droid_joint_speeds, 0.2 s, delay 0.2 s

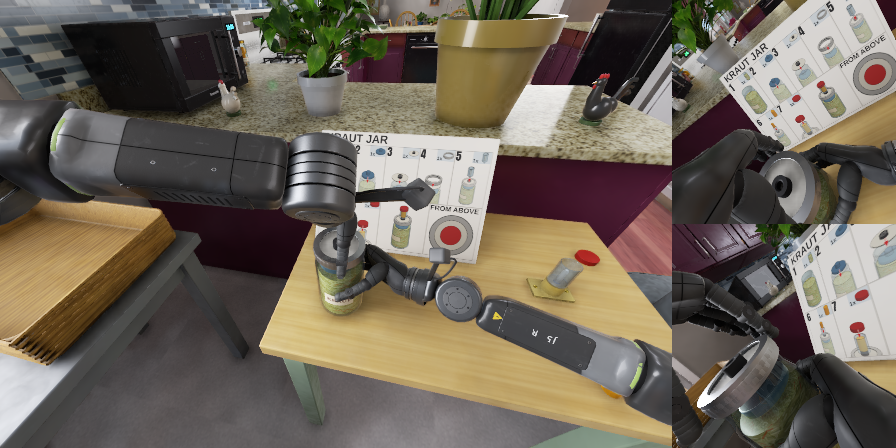R joints 75 37 -80 101 -72 7 -141, 528 67 106, -25 94 -22, 97 26 2, 88, tips 12 -6 123, 19 99 126, 2 95 125, -14 97 122, -28 95 107. L joints 132 26 -105 112 74 -78 92, 527 54 187, 1 1 -100, -100 -7 -1, 96, tips 15 13 123, 21 -105 124, 4 -106 125, -12 -107 122, -28 -104 103. Torso joints 132. Base. Camera 211 13 511, 75 12 -65, 13 -99 -3

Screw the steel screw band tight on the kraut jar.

[-0.09, -0.01, 0.08, -0.02, 0.02, 0.05, -0.08, 0.23, 0.000, 0.000, 0.000, 0.000, 0.000, 0.000, 0.000, 0.000, 0.000, 0.000, 0.000, 0.000, 0.000, 0.000, 0.000, -0.14, -0.60, -0.08, -0.91, 0.73, -0.87, 1.43, 0.00, 0.000, 0.000, 0.000, 0.000, 0.000, 0.000, 0.000, 0.000, 0.000, 0.000, 0.000, 0.000, 0.000, 0.000, 0.000, 0.009, 0.000, 0.000, 0.00]
